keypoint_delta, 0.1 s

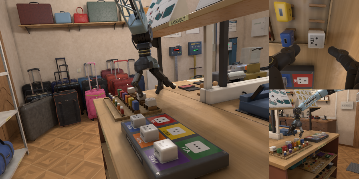R 55 196 812, 4 100 0, 95 -4 31, 65, tips 0 -45 175, 30 121 161, 0 43 178, -30 120 161. Camera 304, -2 21 98, 100 9 0

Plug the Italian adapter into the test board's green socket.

R503508507496501502505499505t500499500i500505496m500500500r500504497
